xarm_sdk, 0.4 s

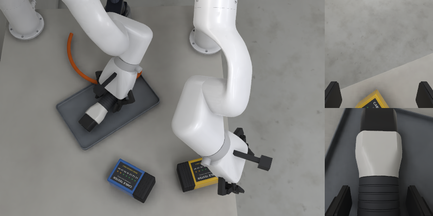R 346 23 42, 47 -38 -80, -57 -82 5, 68. L 585 420 221, 13 56 -82, 97 -25 -1, 89. Camera 816 247 1134, -39 -4 -92, -9 100 0
right.set_servo_cartesian([346.2, 23.0, 41.8, 176.1, -37.0, -32.4])
right.set_gripper_position(650)
left.set_servo_cartesian([585.2, 420.2, 221.3, -179.3, -35.3, 75.4])
left.set_gripper_position(850)

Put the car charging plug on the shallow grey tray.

right.set_servo_cartesian([332.3, 33.2, 89.3, 176.1, -37.0, -32.4])
left.set_servo_cartesian([585.0, 420.3, 221.4, -179.3, -35.3, 75.4])
